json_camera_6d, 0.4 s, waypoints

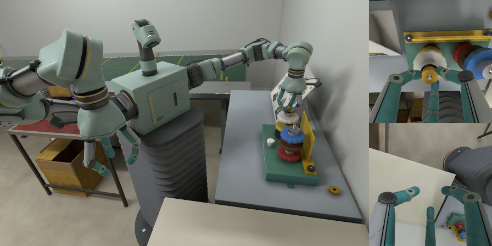R -158 86 511, 9 83 54, 45 -52 72, 52, tips 0 -34 146, 30 17 146, -29 17 146. L 464 -67 985, 10 83 54, 25 51 -82, 28, tips 0 21 146, 13 -19 145, -22 0 145. Base. Camera 736, -10 -84 -54
{"right": {"position": [-0.158, 0.086, 0.511], "rotation": [-0.888, -0.175, 0.424, 0.450, -0.522, 0.725], "gripper": 0.052, "thumb": [0.000, -0.034, 0.146], "index": [0.030, 0.017, 0.146], "middle": [-0.029, 0.017, 0.146]}, "left": {"position": [0.464, -0.067, 0.985], "rotation": [0.963, -0.218, 0.161, 0.252, 0.509, -0.823], "gripper": 0.028, "thumb": [0.000, 0.021, 0.146], "index": [0.013, -0.019, 0.145], "middle": [-0.022, 0.000, 0.145]}, "base": [0.000, 0.000, 0.000]}

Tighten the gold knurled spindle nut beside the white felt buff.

{"right": {"position": [-0.160, 0.085, 0.512], "rotation": [-0.888, -0.175, 0.425, 0.450, -0.522, 0.725], "gripper": 0.051, "thumb": [0.000, -0.033, 0.147], "index": [0.029, 0.016, 0.146], "middle": [-0.029, 0.017, 0.146]}, "left": {"position": [0.463, -0.067, 0.986], "rotation": [0.880, 0.179, -0.440, -0.464, 0.522, -0.715], "gripper": 0.008, "thumb": [0.000, 0.006, 0.139], "index": [0.007, 0.009, 0.136], "middle": [0.003, -0.011, 0.138]}, "base": [0.000, 0.000, 0.001]}
